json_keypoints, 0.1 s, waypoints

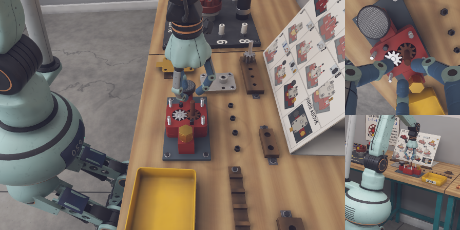R 399 11 947, 0 1 -100, 61 -79 -1, 27, tips 0 -22 147, 19 11 147, -19 11 147. Base. Camera 467 -460 1359, -16 67 -72, 98 17 -7
{"arm": {"points": [398.5, 9.4, 1067.0, 384.3, 29.8, 947.3, 413.3, -7.7, 946.8], "thumb": [0.0, -21.9, 146.7], "index": [18.7, 10.9, 146.5], "middle": [-18.5, 11.1, 146.5]}, "base": [0.0, 0.0, 0.000]}

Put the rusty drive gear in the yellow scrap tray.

{"arm": {"points": [400.5, 5.4, 1066.1, 386.8, 25.4, 946.2, 415.9, -12.7, 946.1], "thumb": [0.0, -22.3, 146.8], "index": [19.2, 11.0, 146.7], "middle": [-18.9, 11.4, 146.7]}, "base": [0.2, -0.4, 0.000]}
